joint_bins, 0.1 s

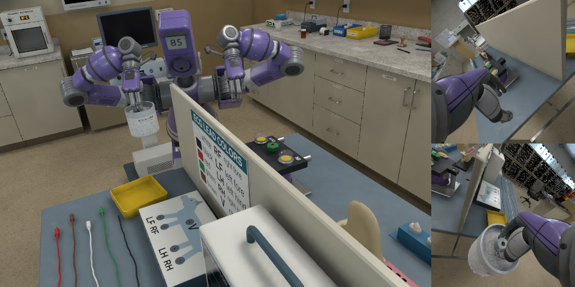R joints 156 55 -63 128 -79 113 -102, 376 -177 228, 0 0 -100, 100 -9 0, 21, tips 16 29 124, 23 65 125, 6 64 125, -10 43 56. L joints 160 56 -69 128 102 -109 77, 377 173 227, 0 0 -100, -100 -8 0, 45, tips 15 -17 125, 23 -77 125, 6 -77 125, -10 -40 66. Torso joints 301. Base. Camera 1587 24 679, -88 5 -47, 10 99 -10

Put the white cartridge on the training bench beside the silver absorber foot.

128 127 128 128 128 128 129 16 128 128 128 128 128 128 128 128 128 128 128 128 128 129 128 128 128 128 127 119 128 128 128 128 128 128 128 128 128 128 128 128 128 125 142 121
